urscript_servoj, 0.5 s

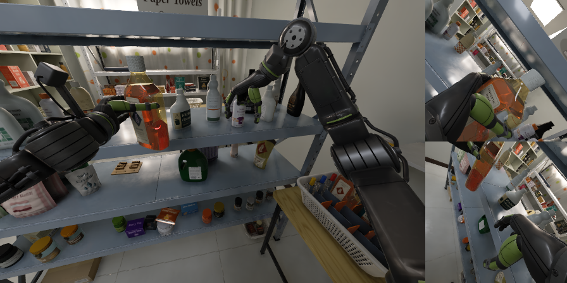R joints 98 29 -43 76 83 -103 -5, 532 -156 1278, 4 -3 -100, 64 77 0, 78, tips 15 0 124, 24 93 125, 6 94 125, -10 40 66, -22 39 59. L joints 85 50 -58 126 22 -74 154, 549 143 1330, 74 -68 0, -68 -74 -1, 96, tips 14 18 120, 20 -112 120, 3 -112 123, -13 -111 120, -30 -106 101. Torso joints 441. Base. Head -7 30. Camera 115 -10 1435, 86 -11 -50, -12 -99 0
servoj([1.7049, 0.5099, -0.7552, 1.3250, 1.4478, -1.8034, -0.0831]) # right
rq_move(47) # right
set_thumb([0.015, 0.000, 0.124]) # right
set_index([0.024, 0.093, 0.125]) # right
set_middle([0.006, 0.094, 0.125]) # right
set_ring([-0.010, 0.040, 0.066]) # right
set_little([-0.022, 0.039, 0.059]) # right
servoj([1.4827, 0.8735, -1.0106, 2.1955, 0.3793, -1.2907, 2.6892]) # left
rq_move(0) # left
set_thumb([0.014, 0.018, 0.120]) # left
set_index([0.020, -0.112, 0.120]) # left
set_middle([0.003, -0.112, 0.123]) # left
set_ring([-0.013, -0.111, 0.120]) # left
set_little([-0.030, -0.106, 0.101]) # left
set_torso([0.441])
set_base([0.000, 0.000, 0.0000])
set_head([-0.1210, 0.5197])

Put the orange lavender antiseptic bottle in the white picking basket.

servoj([1.7012, 0.5121, -0.7523, 1.3331, 1.4466, -1.8031, -0.0791]) # right
set_ring([-0.010, 0.040, 0.065]) # right
set_little([-0.021, 0.039, 0.058]) # right
servoj([1.2101, 0.6929, -0.9840, 2.2308, 0.1764, -1.1761, 2.6532]) # left
set_thumb([0.015, -0.014, 0.124]) # left
set_index([0.022, -0.094, 0.125]) # left
set_middle([0.005, -0.094, 0.125]) # left
set_ring([-0.012, -0.099, 0.123]) # left
set_little([-0.030, -0.104, 0.102]) # left
set_base([0.000, 0.000, 0.0003])
